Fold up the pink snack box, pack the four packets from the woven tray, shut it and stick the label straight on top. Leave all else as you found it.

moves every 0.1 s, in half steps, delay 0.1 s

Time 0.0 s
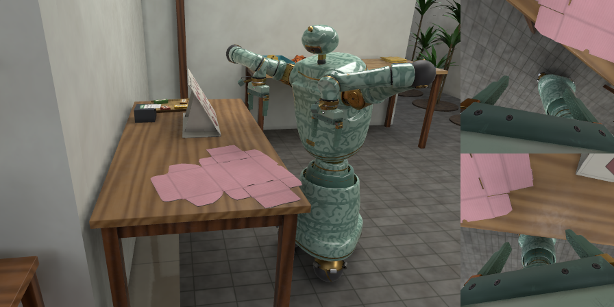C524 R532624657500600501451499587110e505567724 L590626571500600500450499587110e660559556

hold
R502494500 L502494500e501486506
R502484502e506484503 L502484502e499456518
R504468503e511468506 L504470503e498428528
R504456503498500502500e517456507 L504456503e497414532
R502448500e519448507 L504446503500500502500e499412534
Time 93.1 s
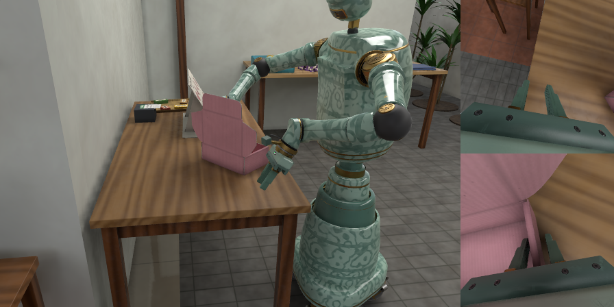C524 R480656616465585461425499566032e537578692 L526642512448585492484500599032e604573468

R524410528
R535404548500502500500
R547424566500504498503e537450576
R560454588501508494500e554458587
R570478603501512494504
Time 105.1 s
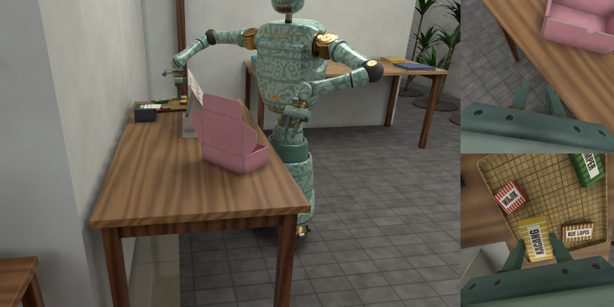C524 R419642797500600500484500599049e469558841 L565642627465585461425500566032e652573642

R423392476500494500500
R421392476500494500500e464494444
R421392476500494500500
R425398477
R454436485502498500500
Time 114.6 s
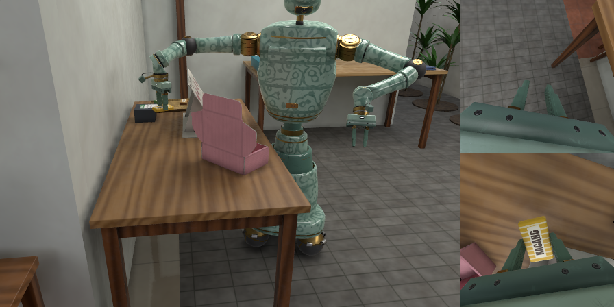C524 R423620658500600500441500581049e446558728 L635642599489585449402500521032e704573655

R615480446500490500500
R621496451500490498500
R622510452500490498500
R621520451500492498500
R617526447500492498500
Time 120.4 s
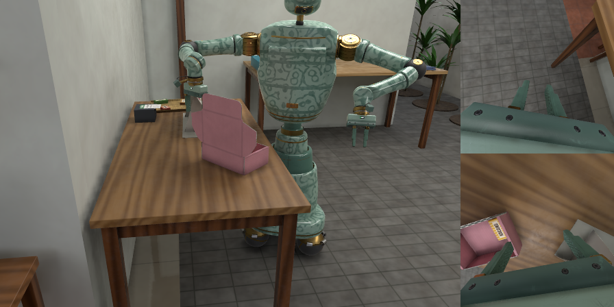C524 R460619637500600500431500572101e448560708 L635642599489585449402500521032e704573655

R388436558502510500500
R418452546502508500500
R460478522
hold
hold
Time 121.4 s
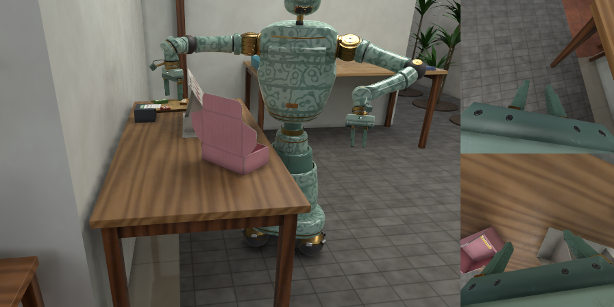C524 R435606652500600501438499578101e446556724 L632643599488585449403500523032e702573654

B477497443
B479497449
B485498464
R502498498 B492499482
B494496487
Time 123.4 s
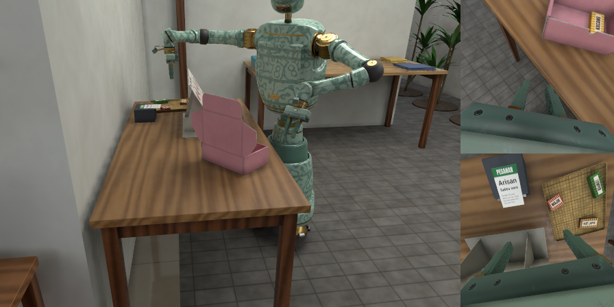C524 R415606765500600500481500598101e458556823 L566642627466585460424500565032e653573643

hold
hold
R506524543500504500500
R514550585500506500500
R516562608500508500500
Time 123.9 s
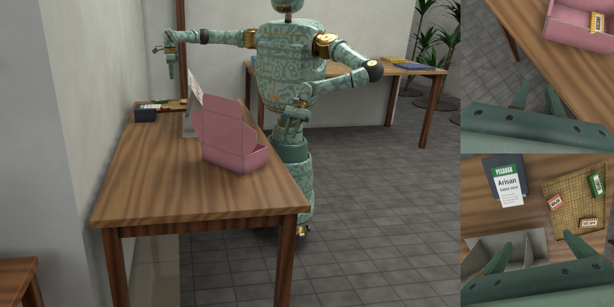C524 R416608767500600500482500598101e459556826 L566642627466585460424500565032e653573643

R515562605500508500500
R515562603500508500500
R515562603500508500500
R517560604500508500500
R517560606500508500500
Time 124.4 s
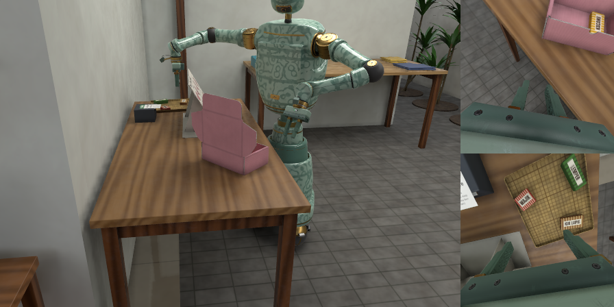C524 R420624795500600500489500599101e471555844 L566642627466585460424500565032e653573643

R515562603500508500500e539494538
R514564597500508500500
R511568572
R507570548500504500500
R503546521
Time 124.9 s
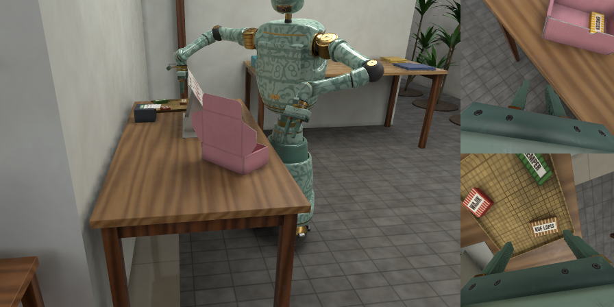C524 R424641820500600500495500600101e479553852 L566642627466585460424500565032e653573643

R501516506
hold
hold
hold
hold
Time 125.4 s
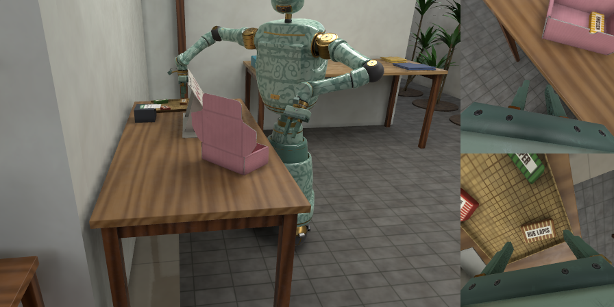C524 R424647823500600500496500600101e479554852 L566642627466585460424500565032e653573643

R500518502502498502500
R499534506502496502500
R497538504
R498534502
R502532500
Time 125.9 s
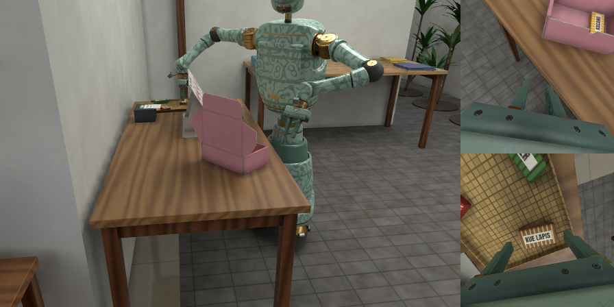C524 R424654823500600500494500600101e476555850 L566642627466585460424500565032e653573643

R502528500
R500518500
hold
hold
R502498502500500500474
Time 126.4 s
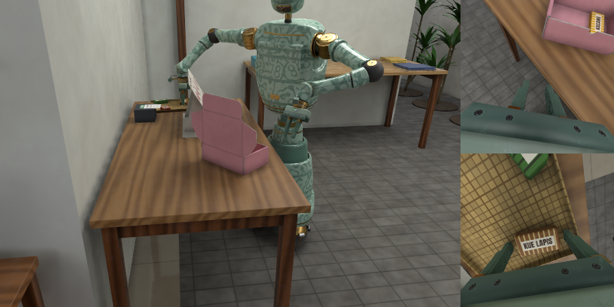C524 R424659823499600500495500600101e474557847 L566642627466585460424500565032e653573643

hold
hold
hold
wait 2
R500470500
R498442498
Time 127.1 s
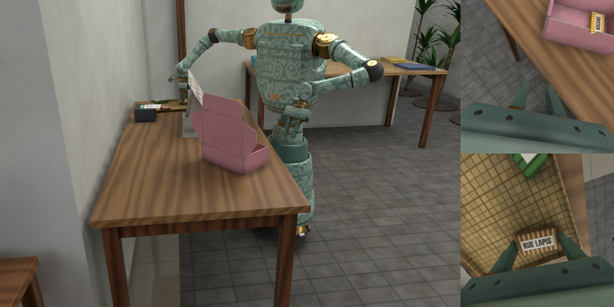C524 R424659823499600500495500600078e474557847 L566642627466585460424500565032e653573643

R493422491
R485416480500498500500
R469414461500494500500
R458414445500492498500
R449412436500492498500
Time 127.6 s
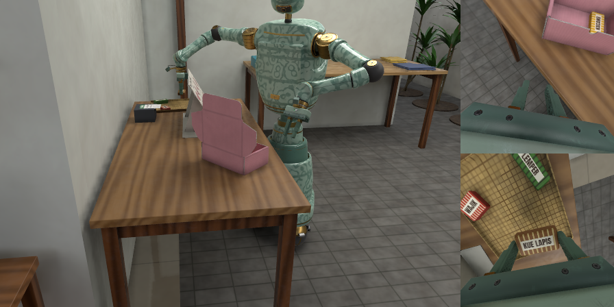C524 R421640819499600500493500600078e478553851 L566642627466585460424500565032e653573643

R447412433500492500500
R449414434500492500500
R451414434500492500500
R449414434498490500500
R452418440500492500500
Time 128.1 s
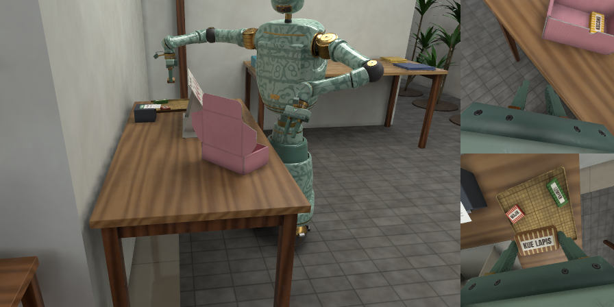C524 R407617802500600500486500599078e468555841 L566642627466585460424500565032e653573643

R471448461500496500500
R490480486
hold
hold
hold
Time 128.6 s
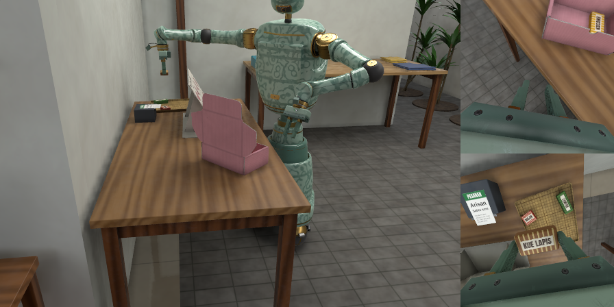C524 R400606794500600500482500598078e462556832 L566642627466585460424500565032e653573643

hold
B501502502
B504506508
B509513518
B513520528
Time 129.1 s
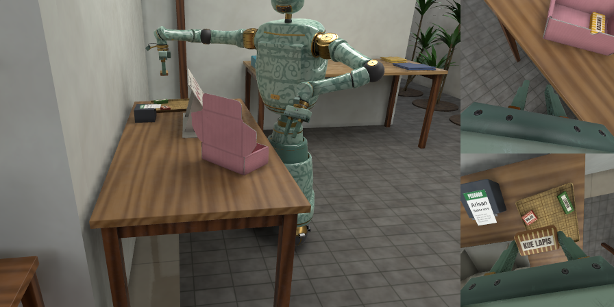C524 R400606792500600500481500598078e462556830 L567642626466585460424500565032e654573642

B517527536
B521533543
R502498498 B524538550
B525541555
B526544558
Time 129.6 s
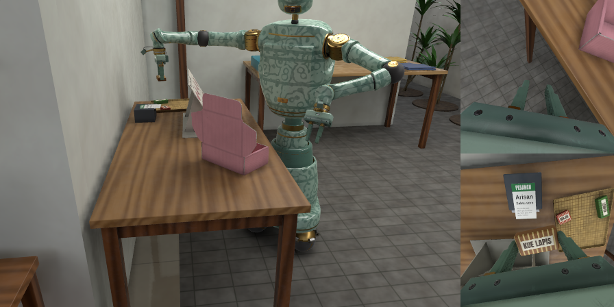C524 R404606749500600500468500595078e459556795 L591642608472585456416500554032e675573636

B527545560
B527545560
B526543558
B525541554
B523537549
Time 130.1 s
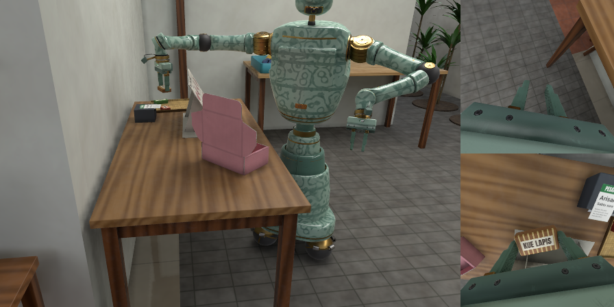C524 R420606685500600500449500586078e465556742 L634642587482585451406500535032e710573633

B520532543
B517526536
B513520527
B509513517
B504506508
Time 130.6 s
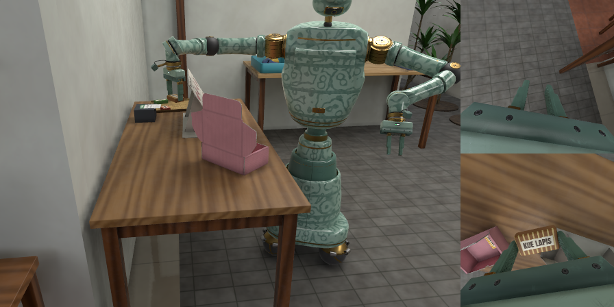C524 R440606644500600500437500577078e475556707 L665642578489585449402500521032e733573635

hold
hold
hold
hold
R548514479500498500500
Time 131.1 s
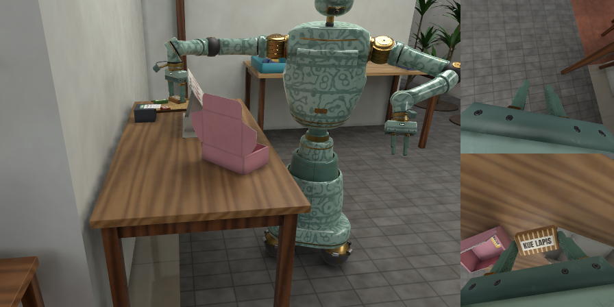C524 R442606641500600500436500577078e476556704 L668642578490585448402500519032e736573635

R593530461500494500500
R616538453500492500500
R617536451500494500500
R617538449500494500500
R615538448500492498500
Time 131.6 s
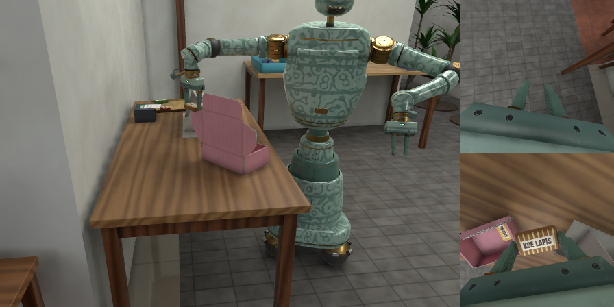C524 R463613631499600500432500574078e476558703 L668642578490585449402500519032e736573635

R615538450500492498500
R615538450500494498500
R613540448500494500500
R611540444498492500500e519520424
R610540444498492500500
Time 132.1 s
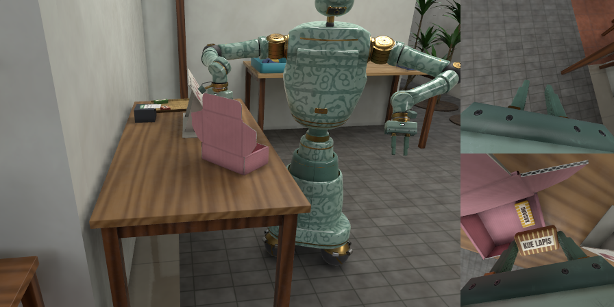C524 R492624618499600501428499570078e478563688 L668642578490585448402500519032e736573635

R603536447498494498500
R566526467500496498500
R524508487
hold
hold
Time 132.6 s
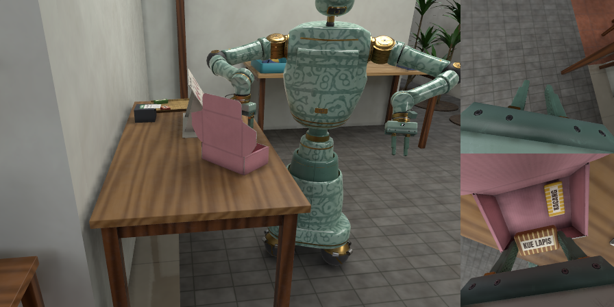C524 R512631607500600501425499566078e484568673 L668642578490585449402500519032e736573635

hold
hold
R500534498
R501572496
R501594496
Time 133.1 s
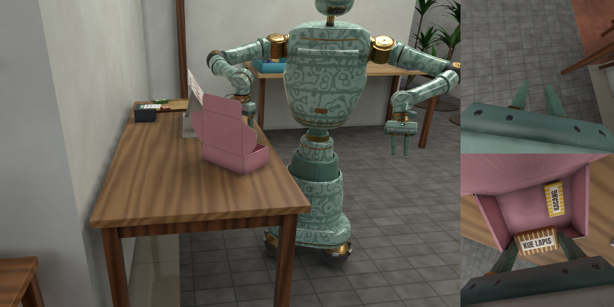C524 R512633607500600500425500566078e484569673 L668642578490585448402500519032e736573635

R500594498
R500578500
R502556502498502500500
R500542502
R500536500
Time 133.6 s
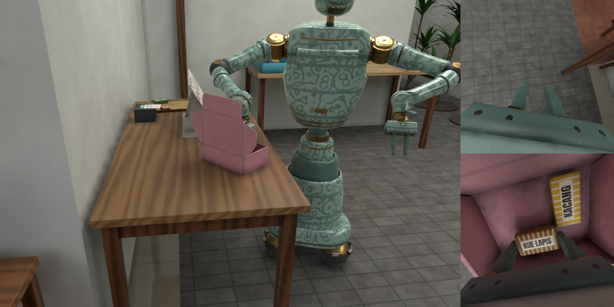C524 R512655606500600500425500566078e488578671 L668642578490585449402500519032e736573635

R500524500
hold
hold
hold
R500500500
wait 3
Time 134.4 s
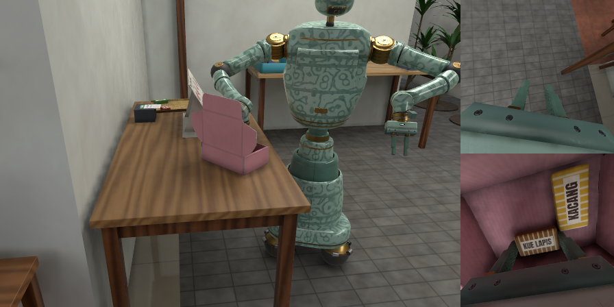C524 R512659606500600500425500567078e489581671 L668642578490585448402500519032e736573635

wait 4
R500500500500500500508
hold
hold
hold
R500488502
R500450502
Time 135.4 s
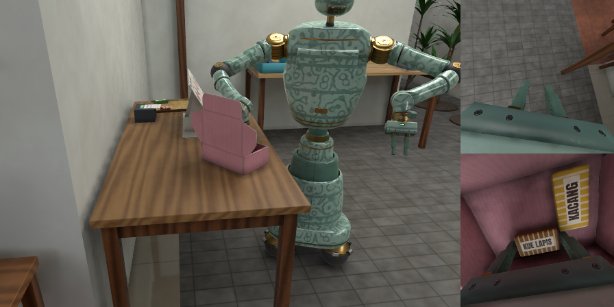C524 R512659606500600500425500567086e489581671 L668642578490585449402500519032e736573635

R500412502
R495390505
R480392513502502500500
R444412534502508500500
R411436553500516500496
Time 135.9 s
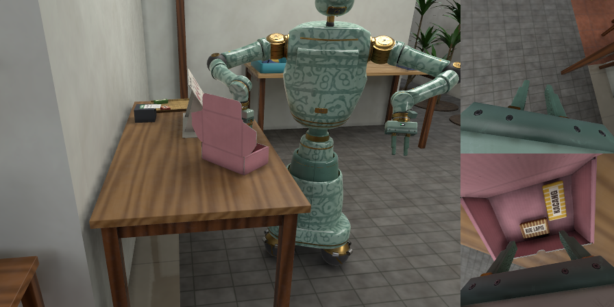C524 R509636608500600500426500568086e484571674 L668642578490585448402500519032e736573635

R393450567500520500500
R388456570502520500496
R389460568502522500500
R389464566500526500496
R387466566500528500500
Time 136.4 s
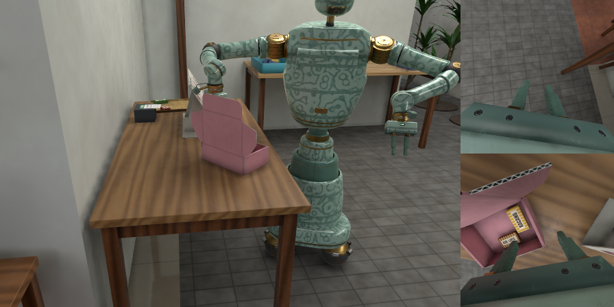C524 R482624625500600500440500580074e477562695 L668642578490585449402500519032e736573635

R384468562500532500496
R378468546502536500500
R375470524502540502500
R379470484500542502500
R395474458500540502500
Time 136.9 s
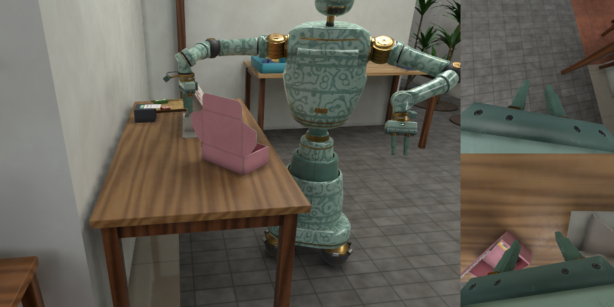C524 R450616636500600500468500595070e476558705 L668642578490585448402500519032e736573635

R441486465500524500500
R480496485
R498498498500502502500
hold
hold
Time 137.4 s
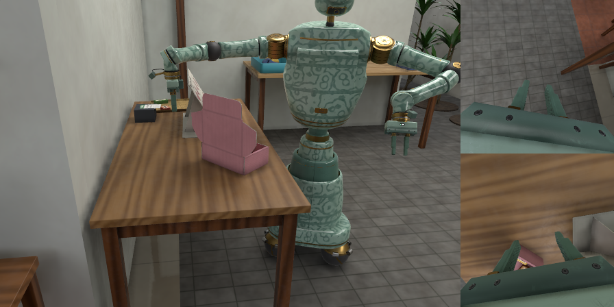C524 R439613631501600500483500599070e477560693 L668642578490585448402500519032e736573635

hold
hold
B499498498
B496494492
B492489484
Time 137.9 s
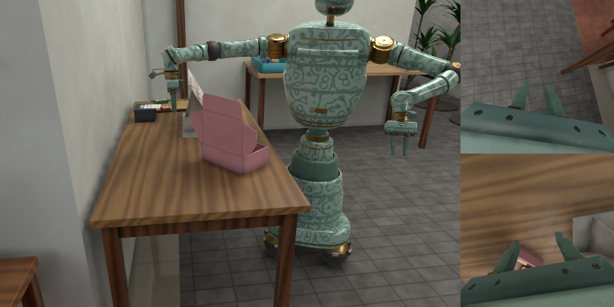C524 R439613632500600500484500599070e477560693 L667642578490585449402500519032e735573635

B488483477
B484477470
B480472463
B477468457
B474465453
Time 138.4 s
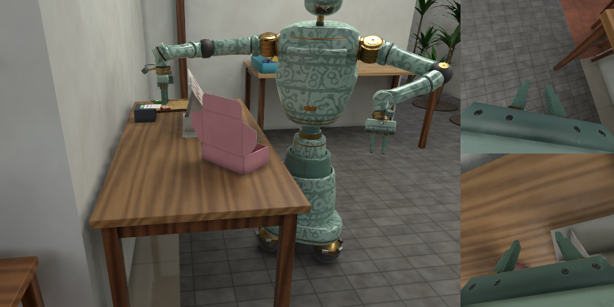C524 R423613661500600500494500600070e469560715 L645642584484585450404500530032e720573634

B472463450
R502498502 B471462447
B471461446
B471461447
B472462449
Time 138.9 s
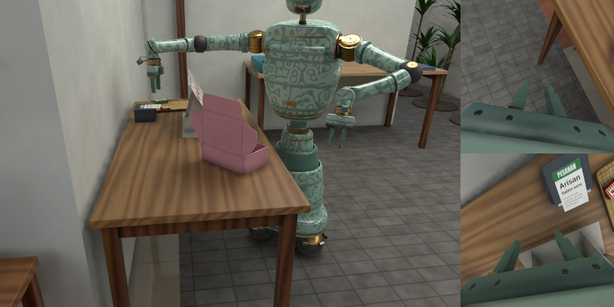C524 R402613718500600500513500599070e457560761 L606642600475585454412500547032e690573635

B474464451
B476467455
B479471461
B482475467
B486480473
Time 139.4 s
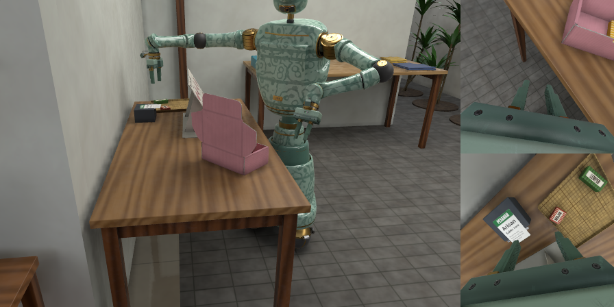C524 R393613769500600499529500596070e455560804 L575642620468585458420500561032e663573641

B490486481
B494492489
hold
hold
hold
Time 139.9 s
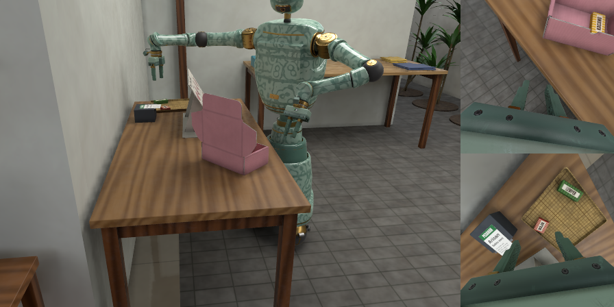C524 R392613785500600499533500594070e456560820 L566642627466585460423500564032e653573644

hold
hold
R510530499500522500500
R521562497500544500500
R525578498500556500500
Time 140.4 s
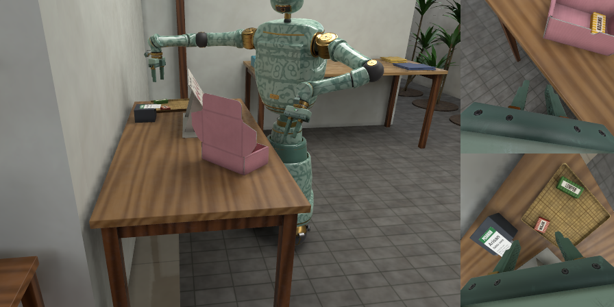C524 R394617784500600500543500590070e456560821 L566642627466585460423500564032e653573644

R525578498500556500500
R523578495500556500500
R523578495500554500500
R519580497500540500500
R512576500500524500500
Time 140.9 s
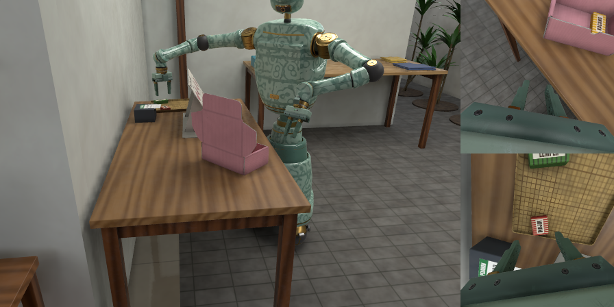C524 R400638783500600500581500559070e457565823 L566642627466585460423500564032e653573644

R506548499498512500500
R502518500
hold
hold
hold
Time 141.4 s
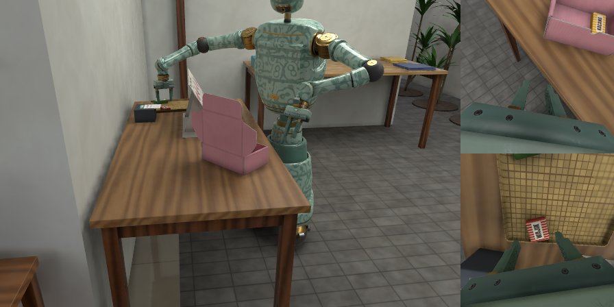C524 R401647783500600500585500553070e457568822 L566642627466585460423500564032e653573644

R497516506
R497534510
R499540508
R499534504
R500532502
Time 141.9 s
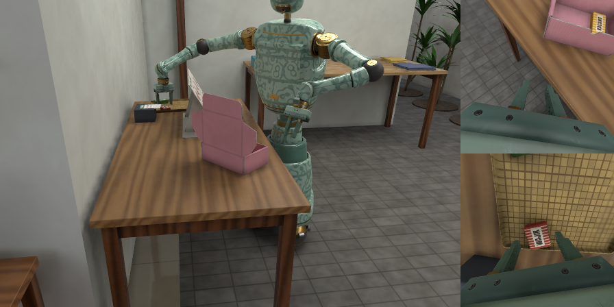C524 R400654784500600500585500553070e457570820 L566642627466585460424500564032e653573644

R502530500
R502518500
hold
hold
R500500500502498500473
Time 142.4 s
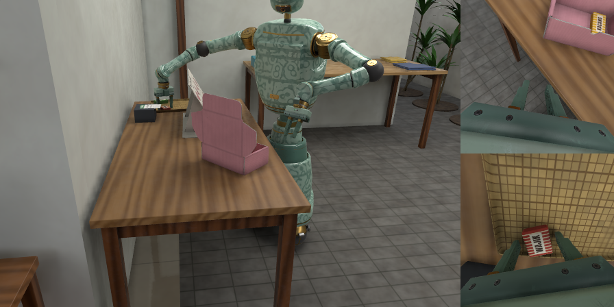C524 R400658784500600500585500553070e457573818 L566642627466585460423500564032e653573644

hold
R500500500500500500500
hold
hold
hold
R502464500
